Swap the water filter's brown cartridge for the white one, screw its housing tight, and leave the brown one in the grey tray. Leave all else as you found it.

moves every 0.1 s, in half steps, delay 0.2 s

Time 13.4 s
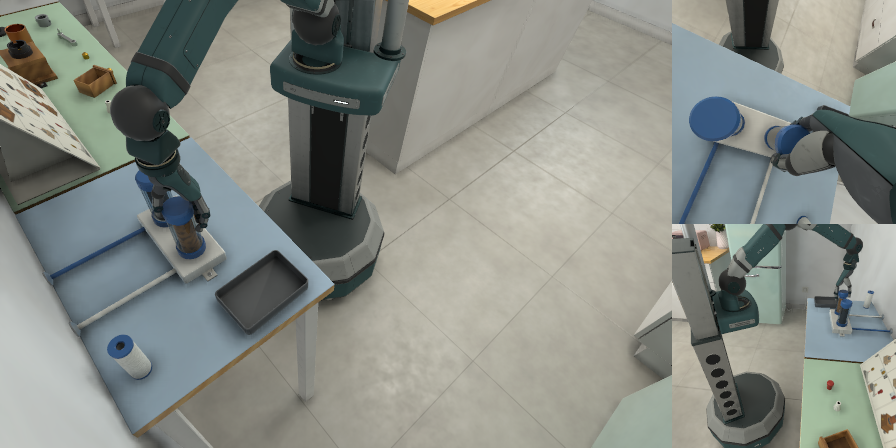C552 R428653369445580476573560533059t520548623i520622616m501622622e471563445

R506496494497452500500
R501496499497474500500
hold
hold
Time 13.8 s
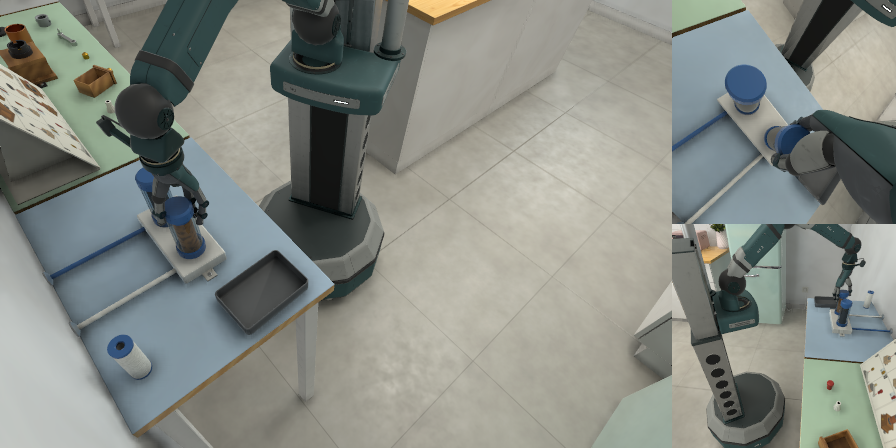C552 R431653367463581454550559563059t520548623i520622616m501622622e472562446

Rt496503499i501500500m500510496
Rt489472504i502510493m500517491
Rt488469504m500519489
Rt492468503i502510492m500514491
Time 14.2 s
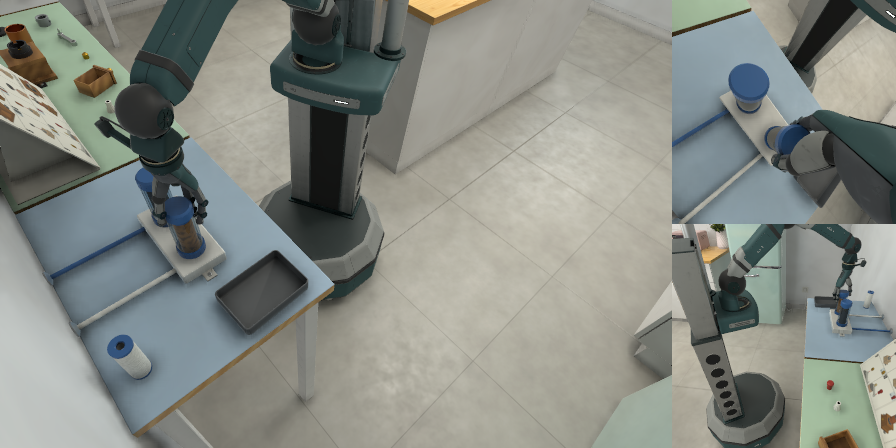C552 R430653366464581453549559564062t518547623i520623615m501626621e472562446

R501502499t500483499i502503497m501502499
Rt505500498i502500500m502496503
R501502501t506508498m502495504
R500500503500500500500t504509499i501501499m502497503
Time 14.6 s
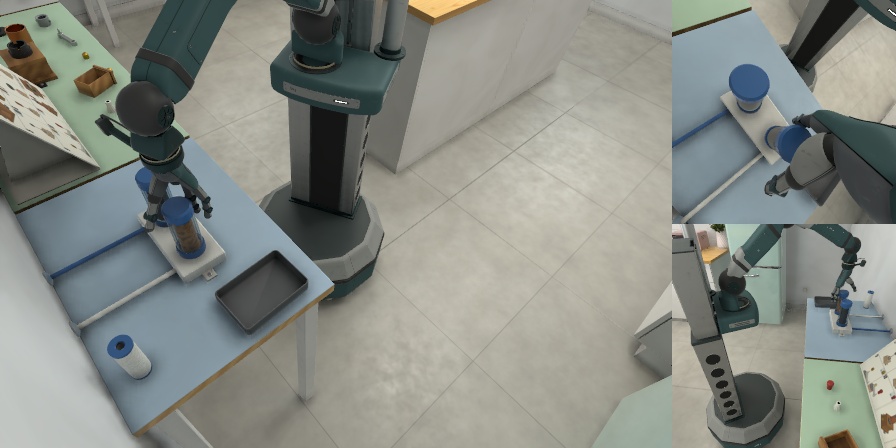C552 R430653367463580452549560564096t509514626i523630610m502641612e472561447

R500500500t502506500i501501499
Rt501504500
hold
Rt500500499
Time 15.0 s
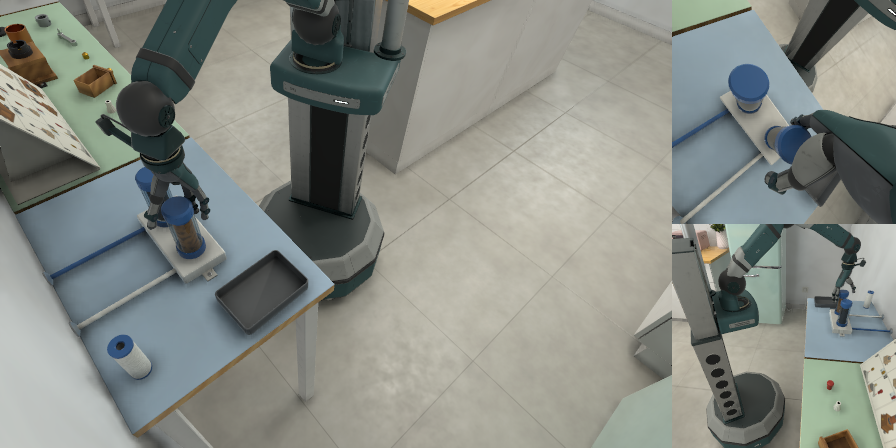C552 R431653367463580452549560563094t514523625i524628612m504637616e472561447

R499500501500502500500t500497500i500504497
R497500503500518500500
R496500504500536500500t500499500
R494500508500560500500i500500499
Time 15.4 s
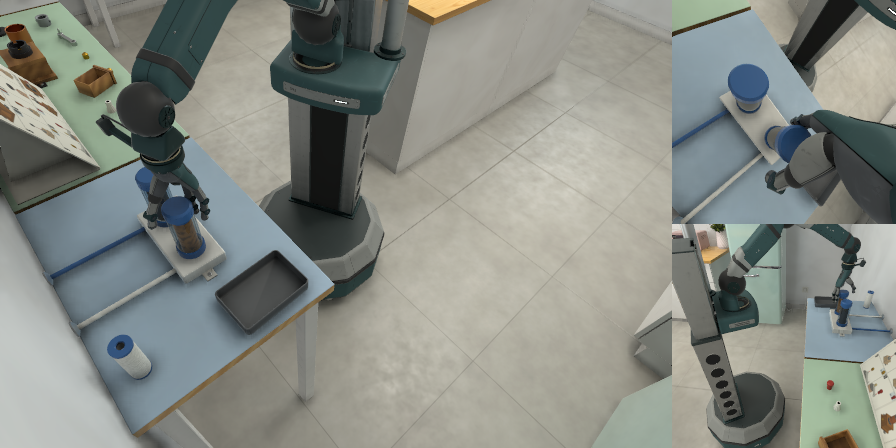C552 R430653367462580453550560562095t515523625i524629611m504637616e472561447

R492500511500582500500i500499500
R493500516500596500500
R496500518500604500500t500501500
R499500518500606500500i500500501
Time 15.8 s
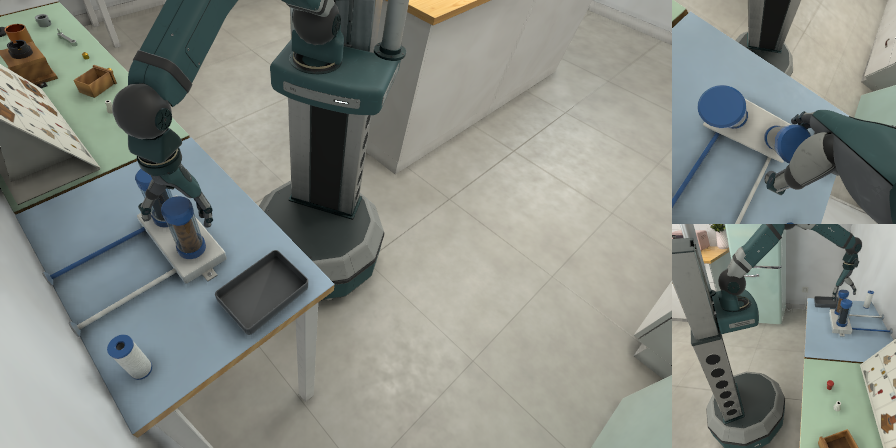C552 R428653370444580477574560531095t515523625i524630610m504637616e471562446

R501500518500606500500
R507500518500606500500
R509500517500608500500
R511500514500608500500
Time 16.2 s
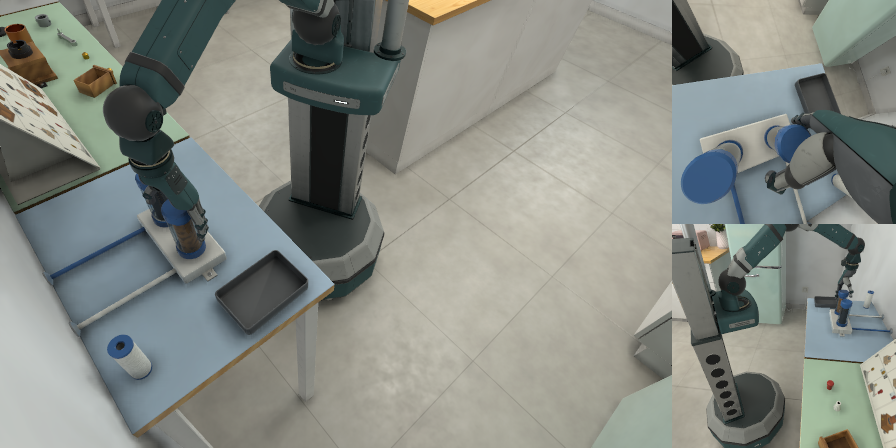C552 R428653376445580524574560469095t515524625i524630610m504637616e470564445

R514500511500606500500
R517500508500606500500
R518500504500606500500
R518500501500598500500
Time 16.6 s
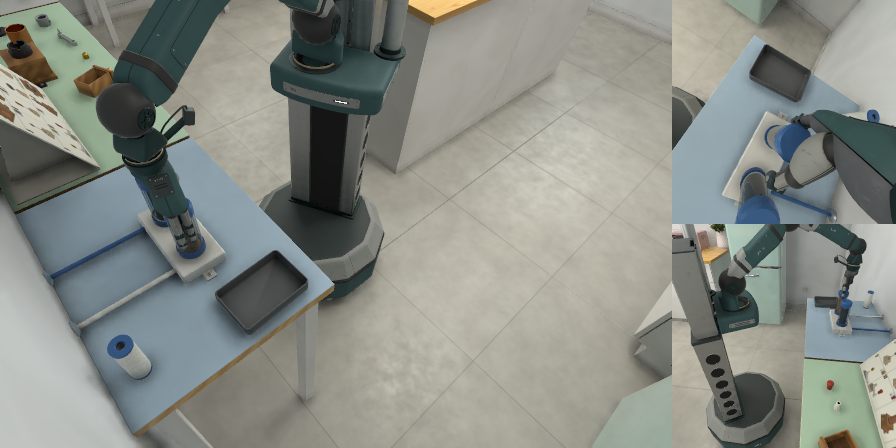C552 R432653380478580556529560426094t515524625i524630611m504637616e469564445

R516500499500586500500
R511500497500566500500
R507500499500542500500i500501499
R504500499500522500500
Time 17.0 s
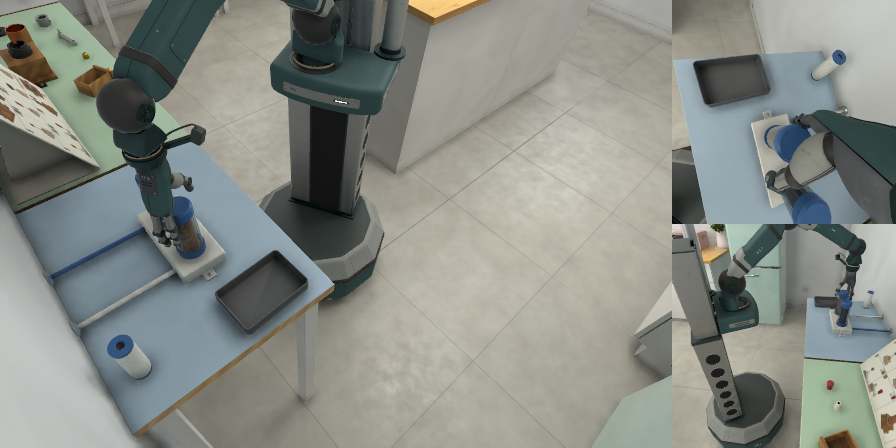C552 R437653380519580557475560424094t515524625i524630611m504637616e468562447

hold
Ri501502498
hold
Ri500503497
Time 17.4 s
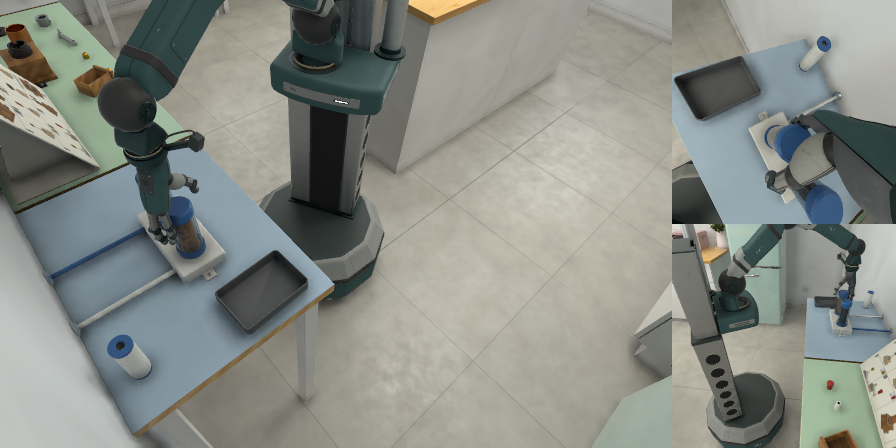C552 R439653380527580554464560429093t515524625i524628612m504637616e469562447

Ri500504497
Rt501487500i499495503m500492504
Rt500493500i498489507m500488507
Rt500514499i498491506m500488506
Rt500523498i499494504m500491504
Rt501523497i499492504m500494501
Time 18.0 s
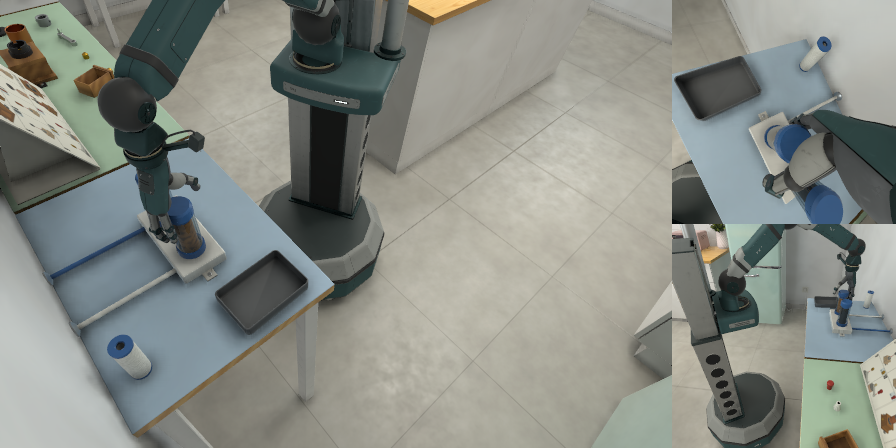C552 R439653380527580554464560429095t515516625i523624615m504630620e469562447

Rt503522495i499490506m500493502
R500500503500500500500t503519494i499490505m500492502
Rt503517494m500490503
R501500504t504521492m501489503
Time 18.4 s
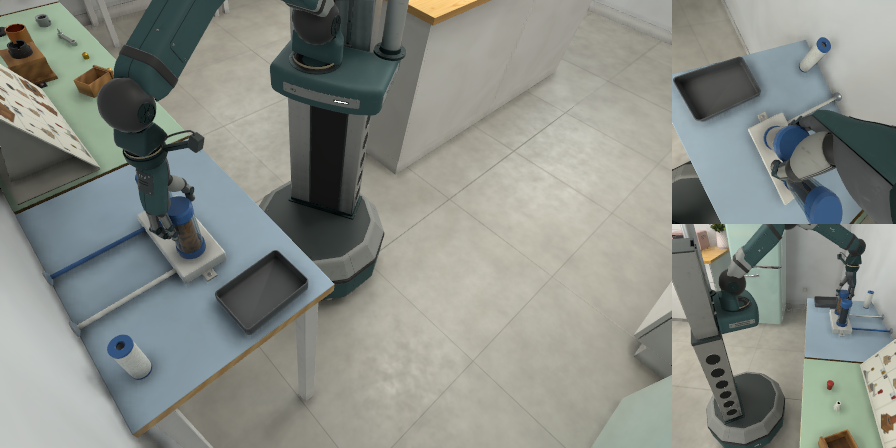C552 R438653379527580554464560429064t516542622i523620618m504622622e469562447

Rm501488503
Rt503521491m502486504
Rt502522491i499492504m502485504
Rm503485504
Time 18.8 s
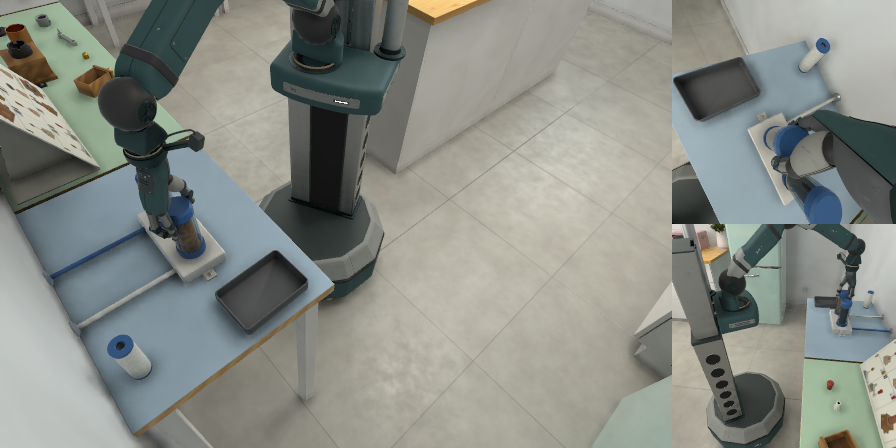C552 R438653379527580553464559428060t518545623i523620618m503621622e469561448

R501500501501496499500
R499500504501482499500
R496500504503462500500
R492500506503434500500
R487500504503414500500
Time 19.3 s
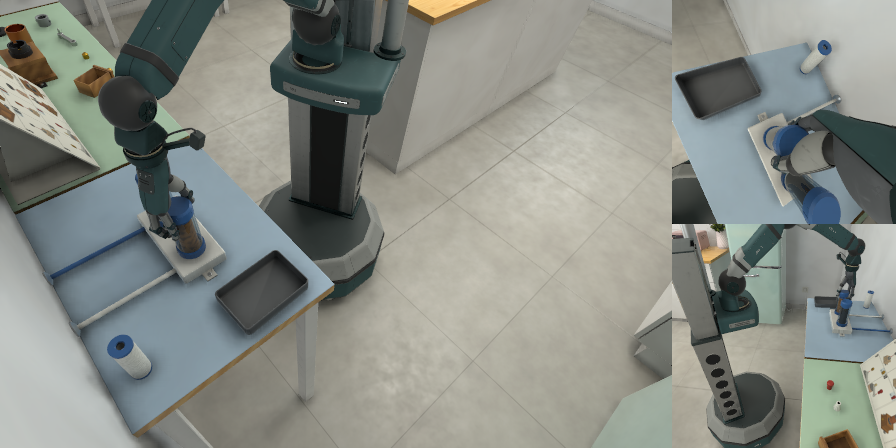C552 R438653379523581554468559426060t518545624i523620618m504621622e469561448

R487500501503402500500
R484500499503396500500
R484500496504394499500
R487500493504394499500
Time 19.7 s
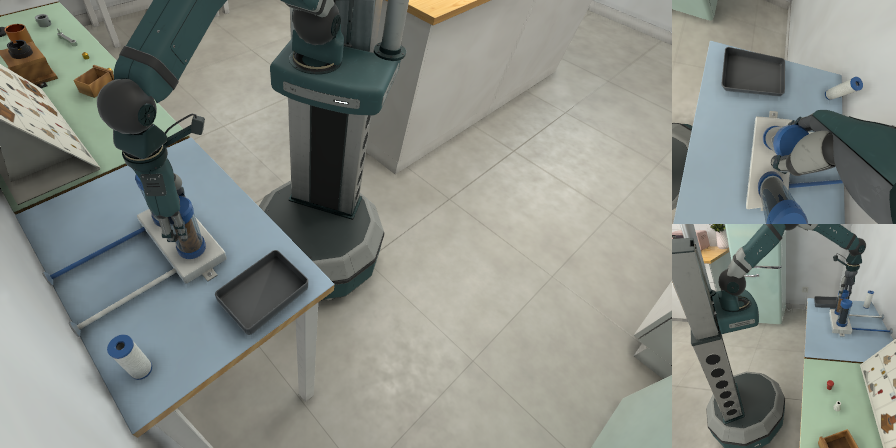C552 R434653380489581558513559420060t518545624i523620617m504621622e469562446

R487500490503394500500
R490500487503394500500
R493500487503394500500
R496500484503394500500
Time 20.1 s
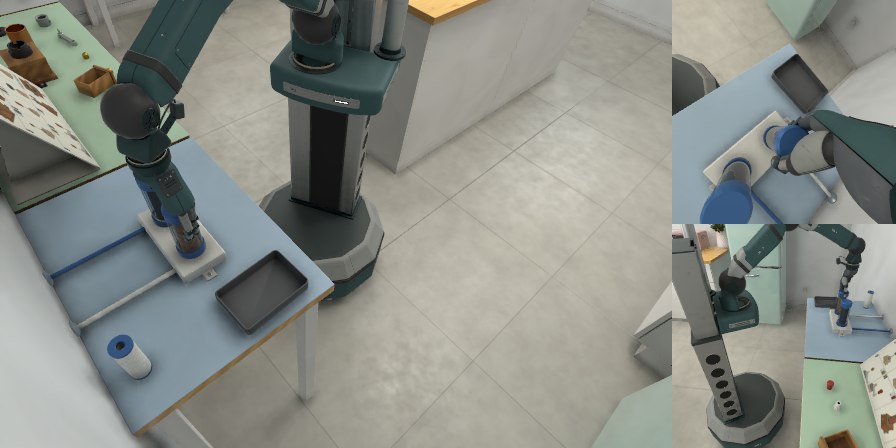C552 R429653377451580534565560453060t518545624i523620617m504621622e470563445

R499500484501394499500
R501500484500394500500
R506500486500400500500
R507500487500408500500
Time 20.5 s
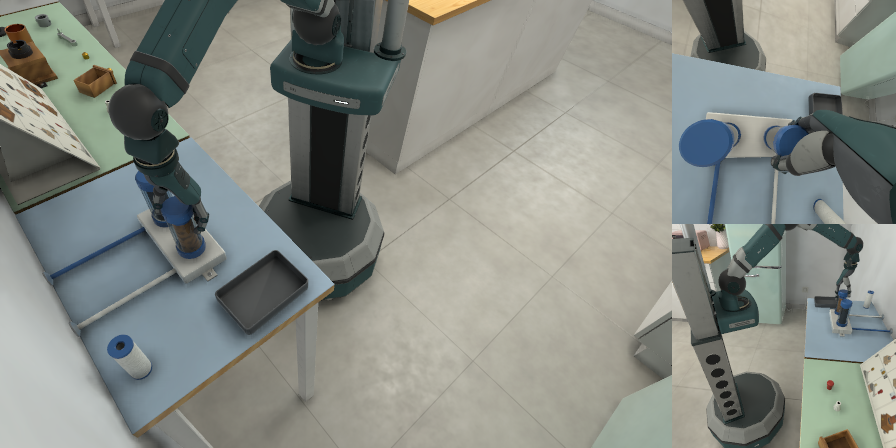C552 R428653371441580490579560513060t518545624i523620617m503621622e471563445

R506500492500428500500
R503500494499452501500
R500500497497476500500
hold
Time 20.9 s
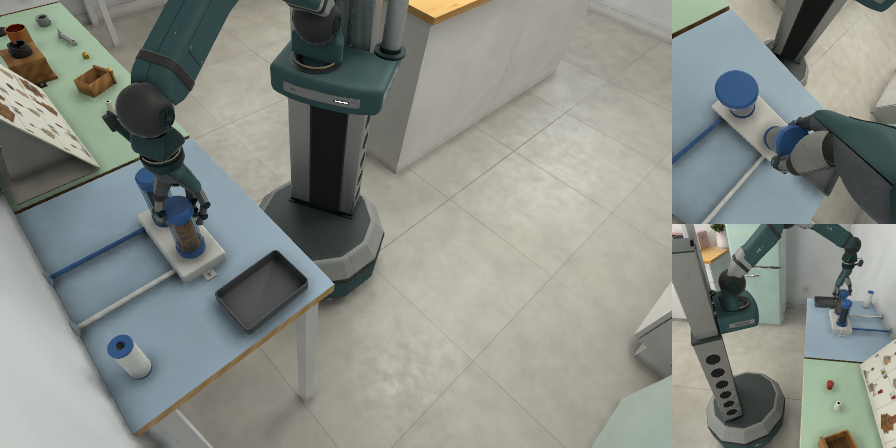C552 R431653367459580457555559558060t518545624i523620617m503621622e472561446

hold
Rt496496501i501505496m500509496
Rt492476504i502507496m500514493
Rt493481503m501514493
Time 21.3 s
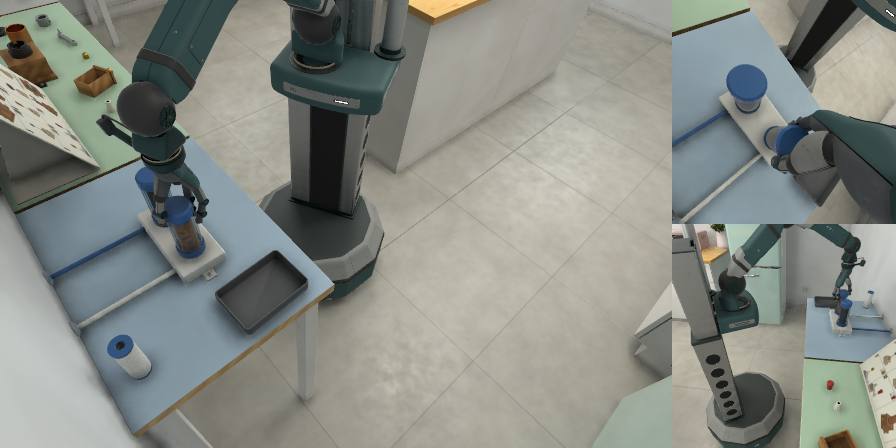C552 R431653367464580453549559564060t518545624i523620617m503621622e472561447

R500500500t498484501i502505496m500511493
Rt502494499i500506495m500505498
Rt503494499i500504497m500501501
R500500500500500500500t502499498
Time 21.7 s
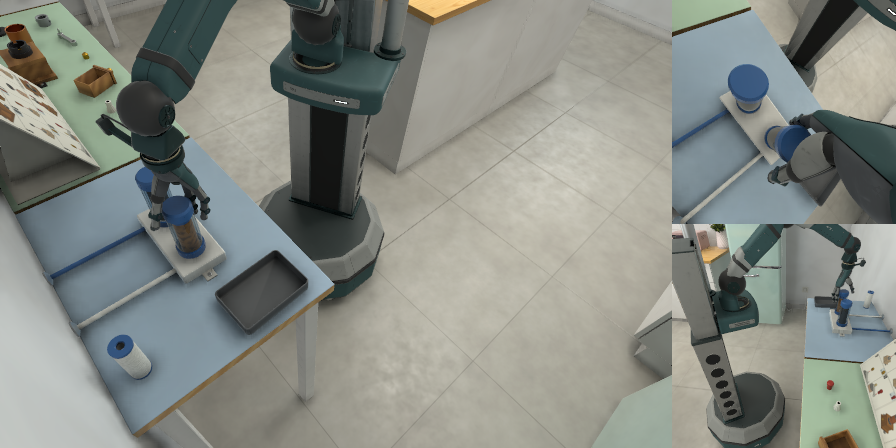C552 R431653367463580452549560563089t511527627i525626613m504636615e472561447

Rt502502499
Rt501502499
hold
Rt500499500
Rt500499500
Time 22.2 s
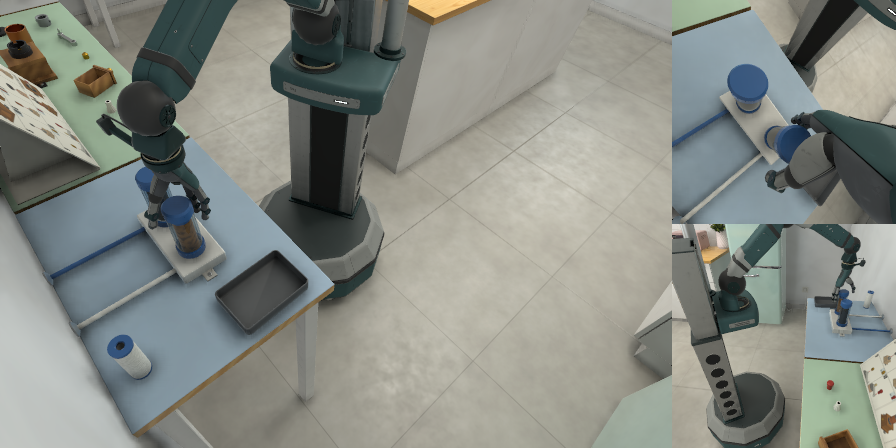C552 R431653367463580452549560563094t515524625i525630610m504637616e472561447

R500500500500502500500
R497500503500518500500t500499500
R494500506500538500500
R493500510500564500500
R493500513500586500500
R493500516500598500500
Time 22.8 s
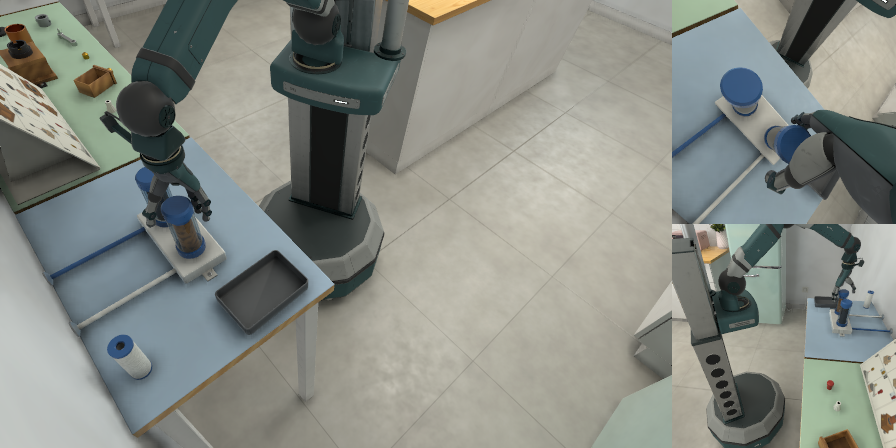C552 R430653367457580458557560556095t515523625i525630610m504637616e472561447

R496500518500606500500
R500500520500610500500
R503500520500608500500
R507500518500608500500
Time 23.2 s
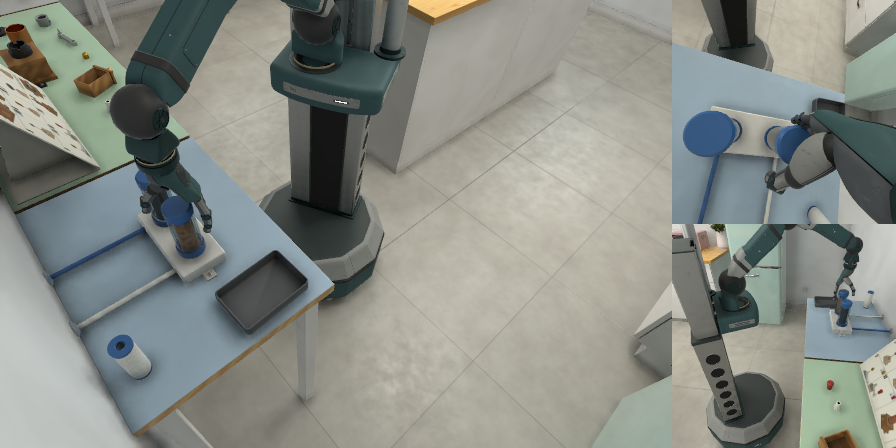C552 R428653372440580496580560505095t515523625i525630610m504637616e471563445

R510500516500610500500
R513500513500610500500
R516500510500610500500
R518500507500610500500
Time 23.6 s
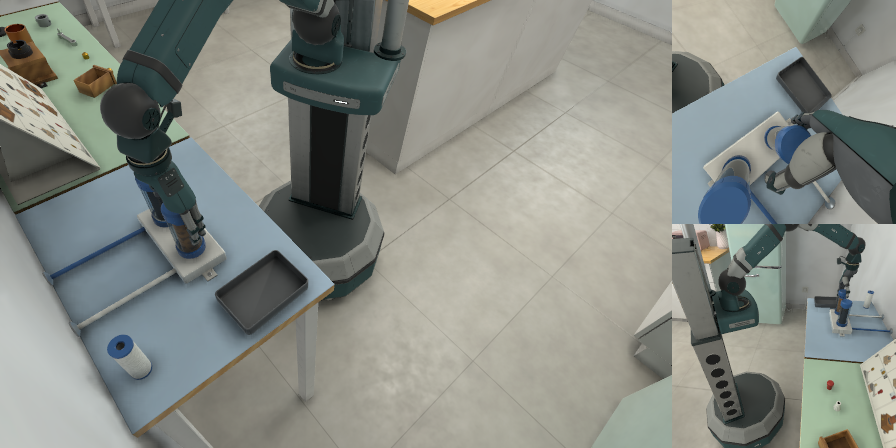C552 R430653378456580541558560445095t515523625i525630610m504637616e469564445

R520500503500610500500
R520500500500608500500
R518500496500608500500
R517500491500608500500
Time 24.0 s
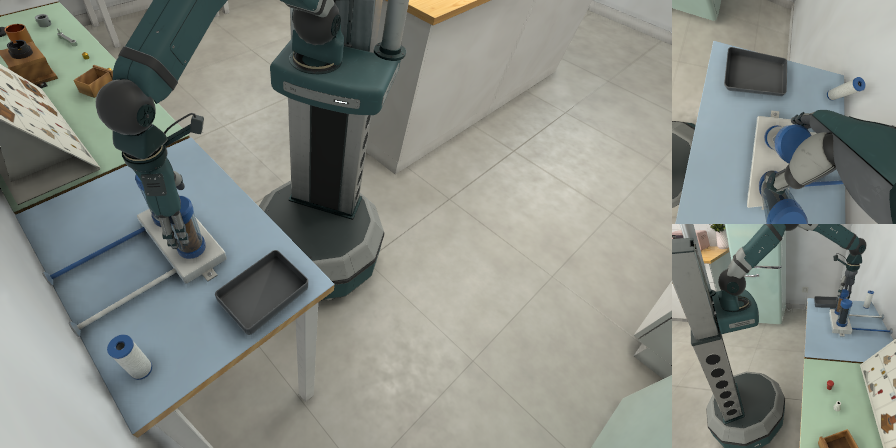C552 R435653380501580560499560420095t515523625i525630610m504637616e469563446

R516500487500608500500
R511500486500606500500
R508500483500606500500
R506500483499606501500
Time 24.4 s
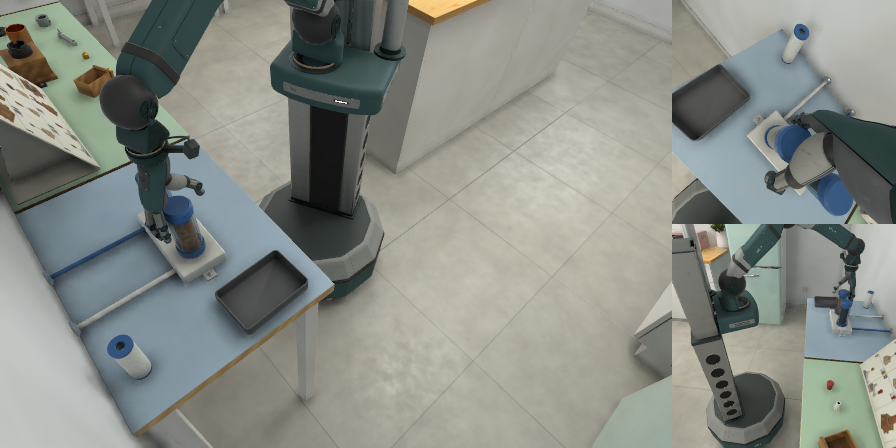C552 R441653378544580541441560446095t515523625i525630610m504637616e469561448

R504500482500604500500
R500500483500598500500
R496500484500588500500
R496500487500566500500
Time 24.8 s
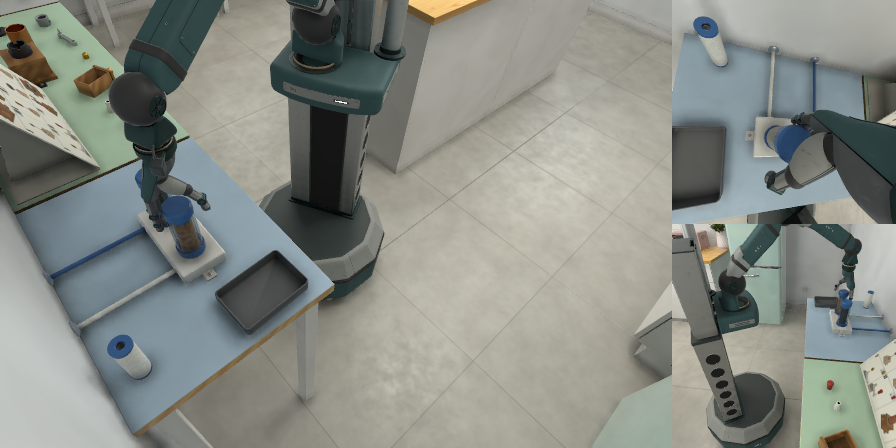C552 R443653373560580497420560504095t515523625i525630610m504637616e471559450

R497500492500544500500
R499500496500522500500
hold
hold
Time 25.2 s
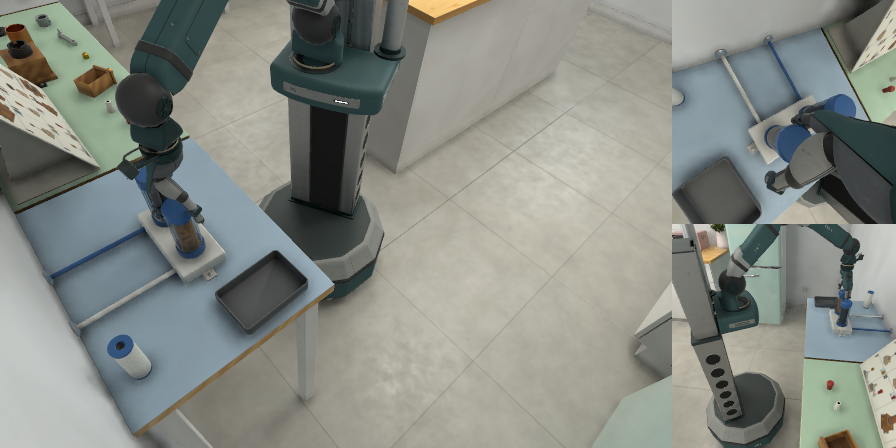C552 R442653369551580468432560542095t515523625i525630610m504637616e471558450

Rt501487500i499494505m500492504
Rt500492500i498493505m500488507
Rt500512499i498493505m500488506
Rt500523499i498493505m500491504
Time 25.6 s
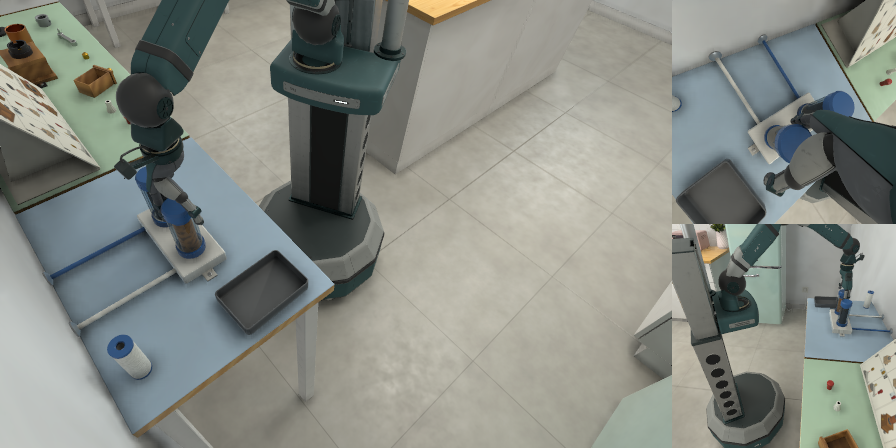C552 R442653368550580467434560544096t515517625i524627613m504632618e472558450

Rt501523498i499492505m500494502
Rt502523495i499491505m501493502
Rt503518495i499491504m501492502
Rt502514496i499489506m501491503
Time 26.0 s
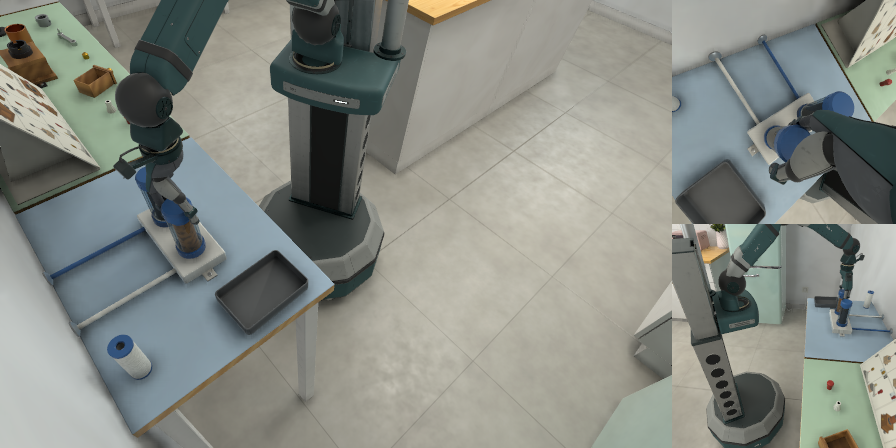C552 R442653369550580467434560544069t515538624i522621617m504624622e471558450

Rt503516494i499490505m501489503
Rt504520492m501487504
R501500499t504521491m502486504
Rt504521491m502485504
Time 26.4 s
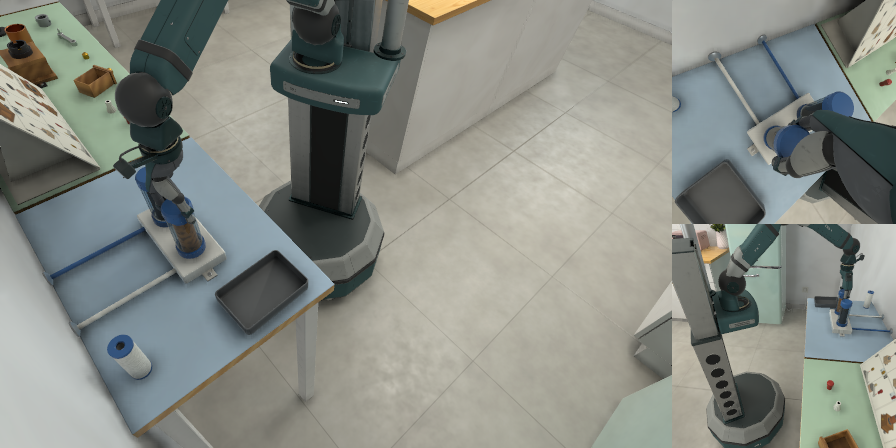C552 R442653369550580467434560544061t517545623i523620617m504622622e471558450

R501500499500496500500t503521491m502485505
R501500501499480501500
R504500504499460501500
R503500508500434500500
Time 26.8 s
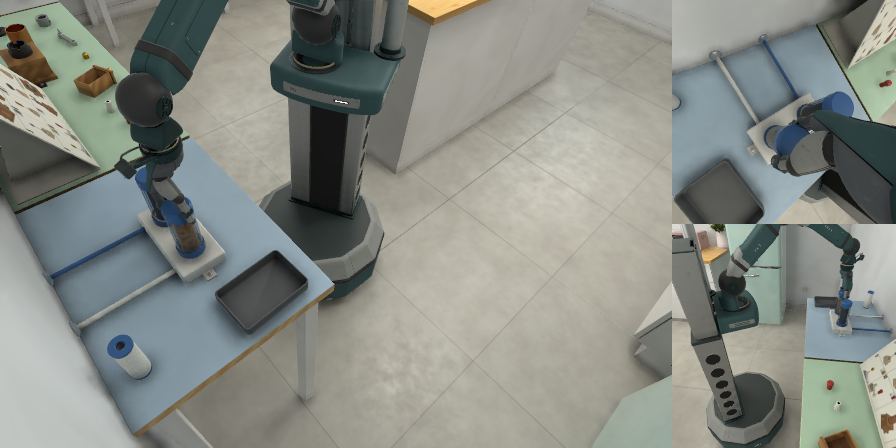C552 R442653369551580469432560543060t519546623i522621617m504622622e471558450

R503500511500412500500
R501500516500400500500
R499500516500396500500
R496500516500394500500
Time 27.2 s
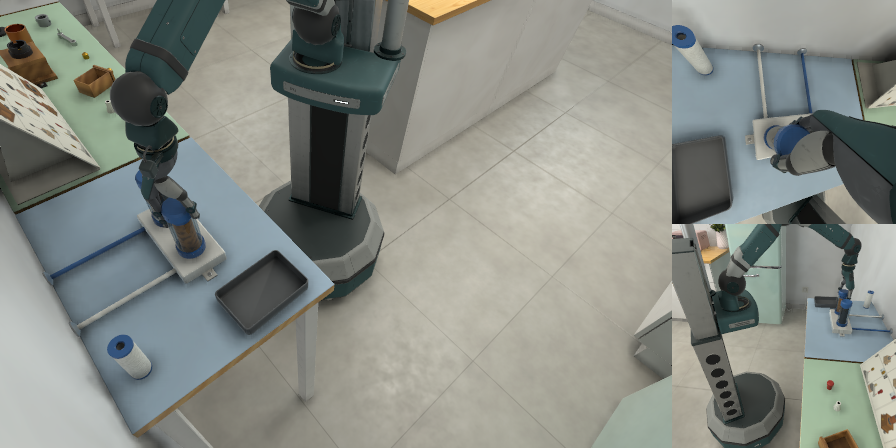C552 R443653373560580498420560503060t519546623i521621617m503622622e471559450

R493500516500394500500
R489500514500394500500
R486500511501392499500
R486498509503392500500
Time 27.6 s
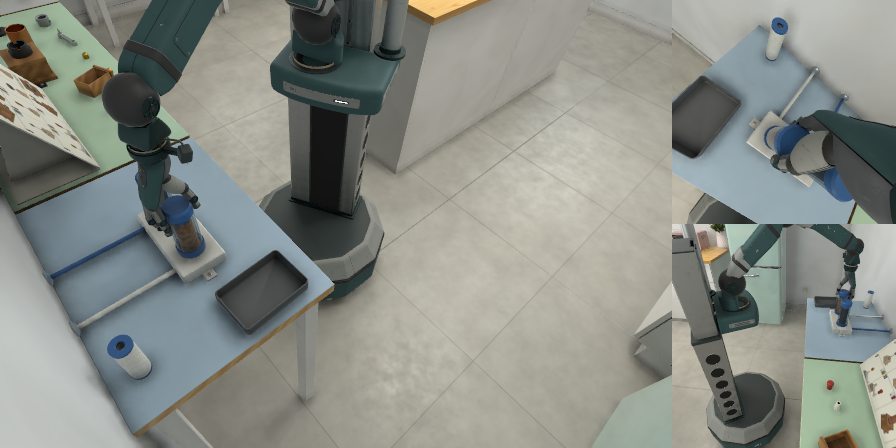C552 R441653378544580540441560446060t519546623i521621617m503622623e469560449

R483498506503392500500
R483498503503392500500
R484498499503392500500
R484498496503392500500
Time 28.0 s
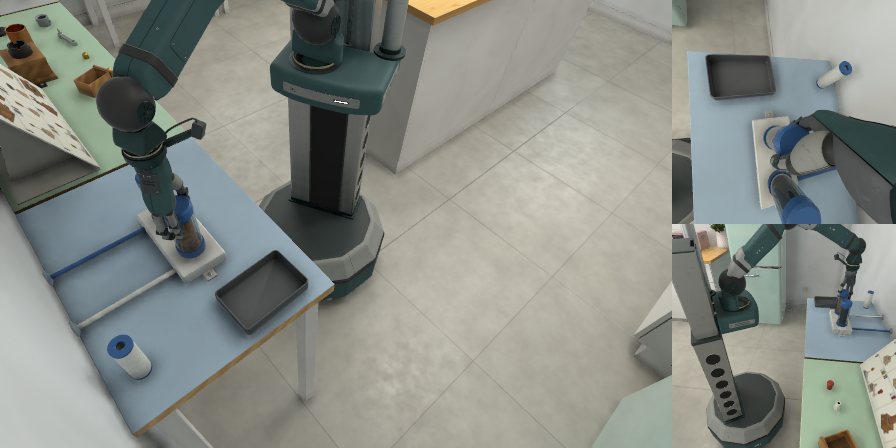C552 R435652380501580559498559420060t520546623i522621617m503622623e469562447

R484498493503390500500
R487498490503390500500
R490500487503392500500
R493500484503392500500
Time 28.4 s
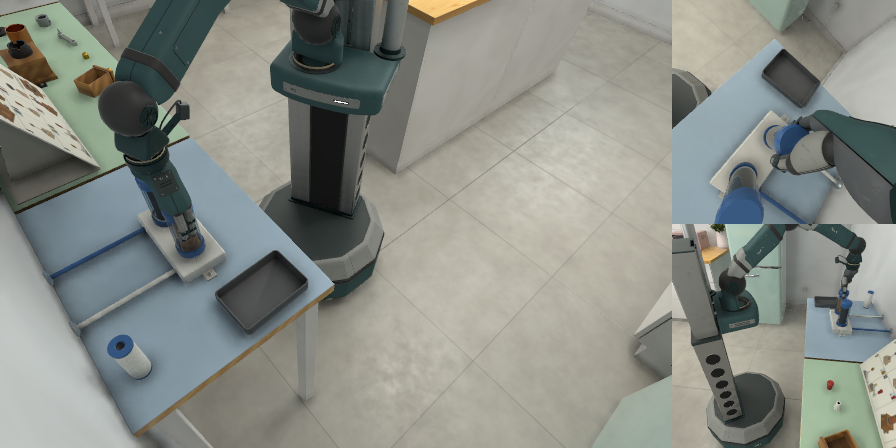C552 R430652378457580542556560443060t520546623i521621617m503622623e469563446

R496500484503390500500
R499500484503390500500
R501500484501394499500
R506500486500398500500
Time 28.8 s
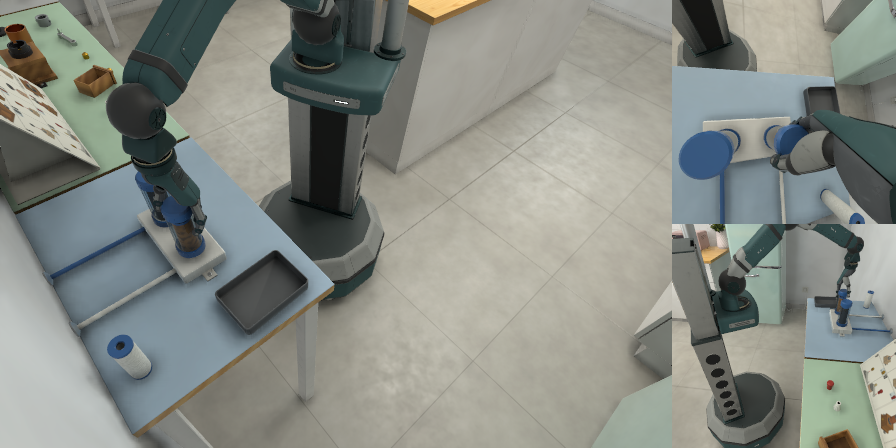C552 R428652372440580498580560502060t520546623i521621617m503622623e471563445

R506498486499404501500
R506498489500426500500
R504498493500450500500
R501494496499474501500
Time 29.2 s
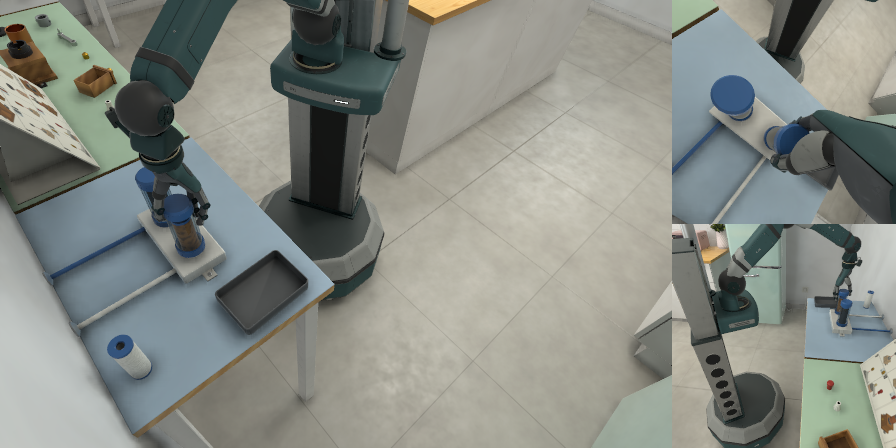C552 R430652368456580459558560555060t520547623i522621617m503622623e472561446

R499490499
R497488500
R497488500
R499492499
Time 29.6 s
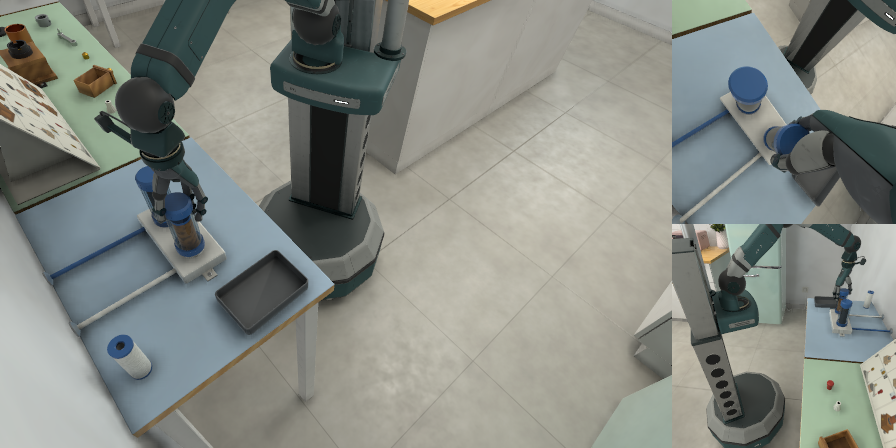C552 R431651367464580452548560564059t520547623i522621617m503622623e472560447

hold
hold
hold
R501480499504500499500
R503458494506500497500
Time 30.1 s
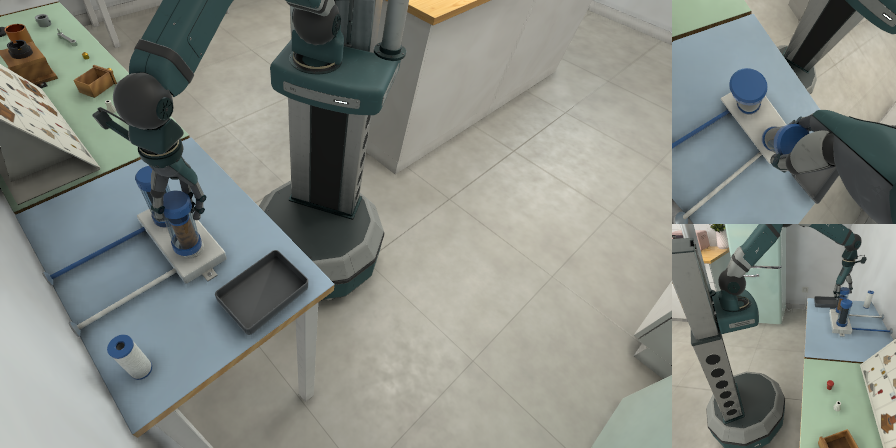C552 R431649367464580452548560564058t520547623i522620617m504620623e472560448

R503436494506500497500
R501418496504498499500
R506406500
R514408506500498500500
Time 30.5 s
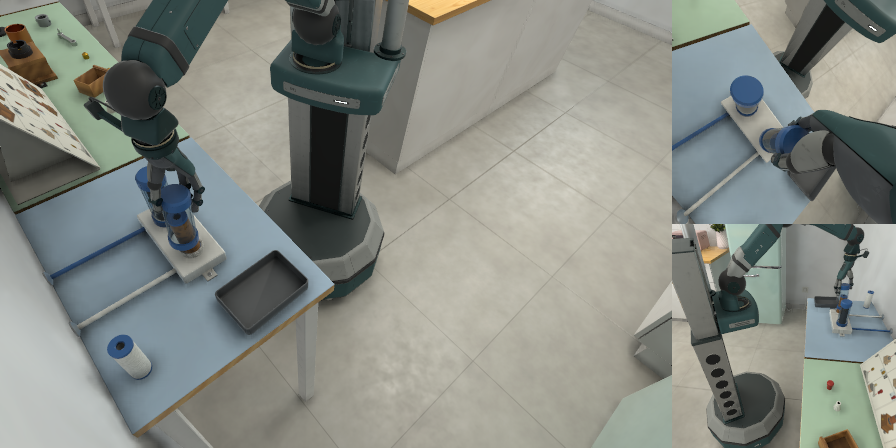C552 R431642366465583456549556566055t520548623i523619618m503619624e473560447

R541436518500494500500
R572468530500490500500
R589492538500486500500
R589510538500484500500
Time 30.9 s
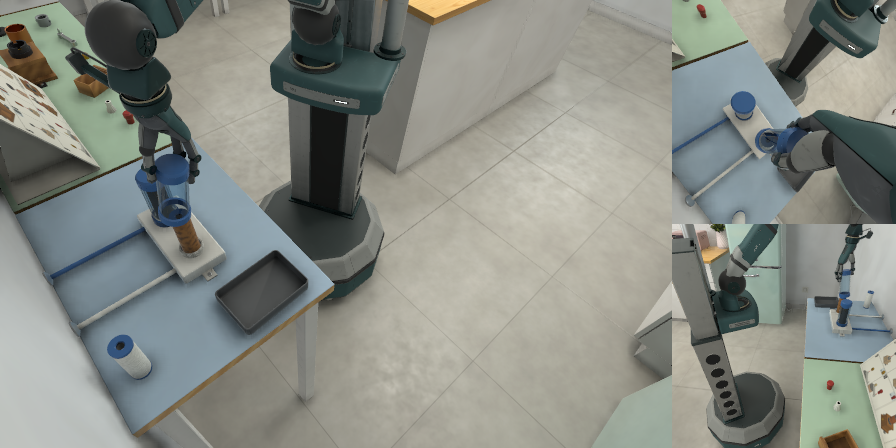C552 R436624368467583455548556568053t520549623i523617619m504617624e476555452

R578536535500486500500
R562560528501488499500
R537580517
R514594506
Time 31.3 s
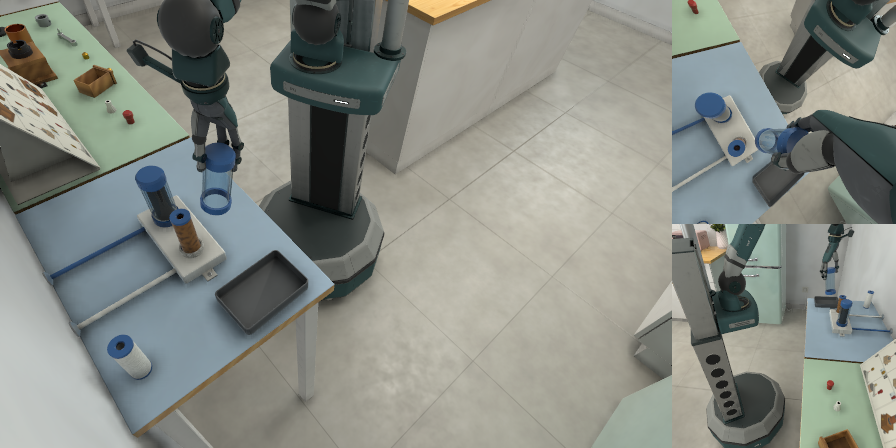C552 R454626376471582451540557572053t520549623i523617619m504617624e485547462

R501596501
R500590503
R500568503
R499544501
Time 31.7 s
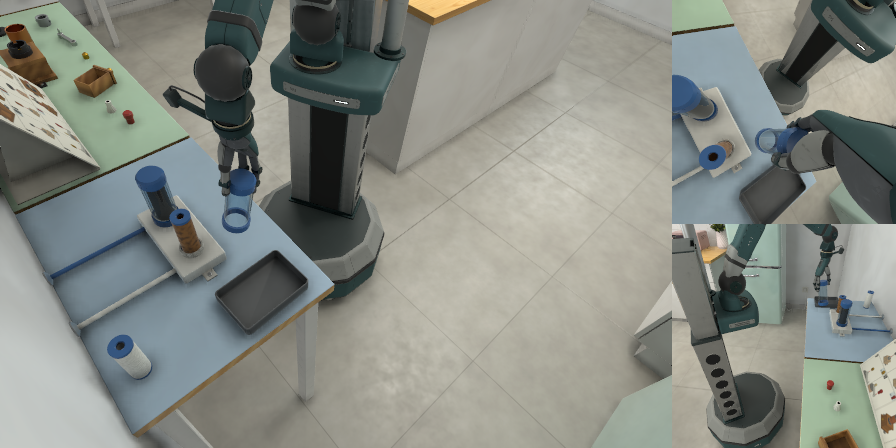C552 R459646378473583451538556574053t520549623i523617619m504617624e485549459

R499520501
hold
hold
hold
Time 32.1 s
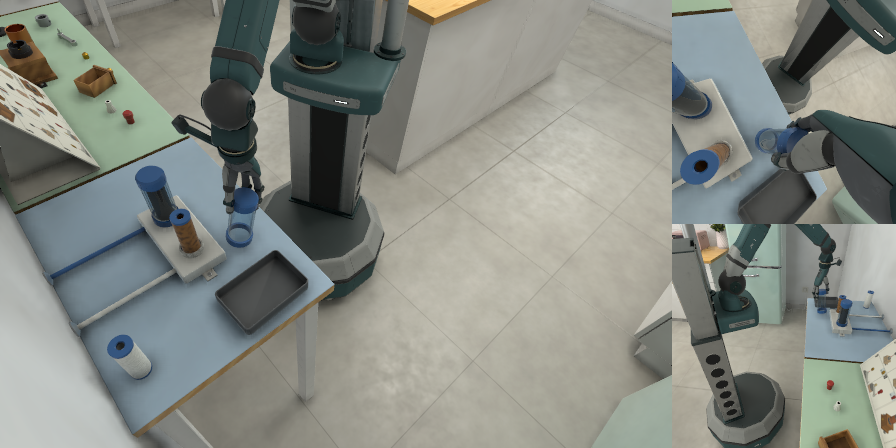C552 R459657378473583451538556574053t520549623i523617619m504617624e484551454

R500500500
R503504500501498499500
R507510499504498499500
R511514497507498499500
R514518497507498499500
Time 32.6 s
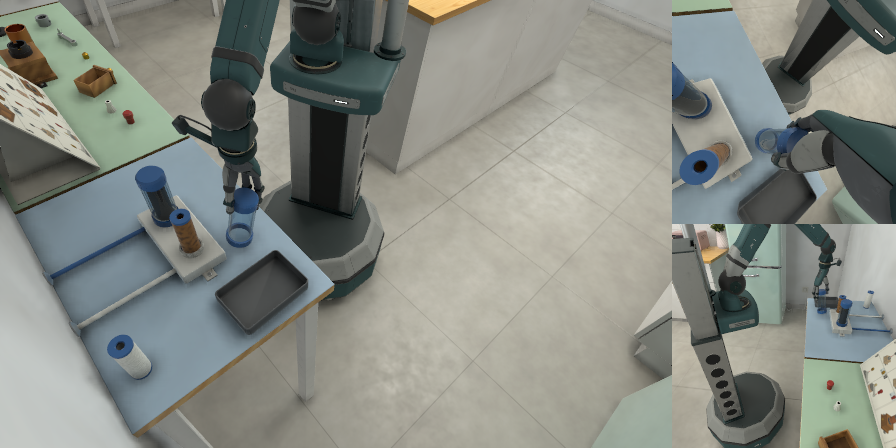C552 R459657378473583451538555574053t520549623i523617619m504617624e484552454

R513518499507496499500
R511516500506496497500
R508514500504498499500
Rt497505496m500503498
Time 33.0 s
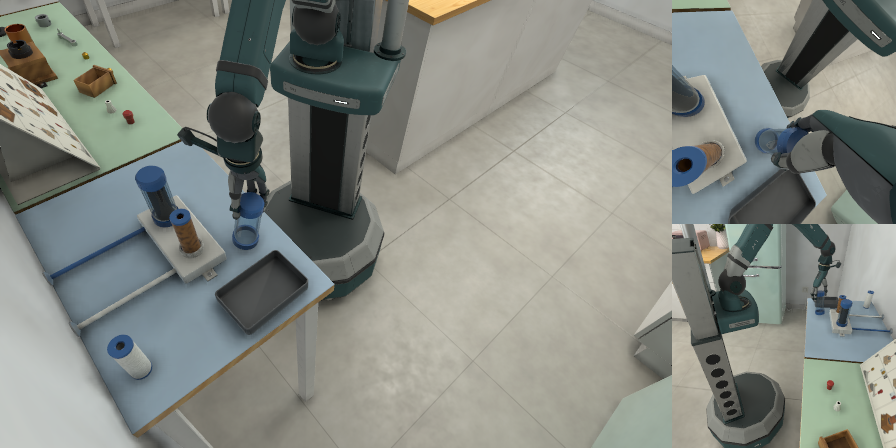C552 R462660378475586455537551577053t520549623i523617619m504617625e484554451

Rt494501497m500506496
Rt492500497m500508495
Rt494503497m500504498
Rt491481504i501507496m500511495
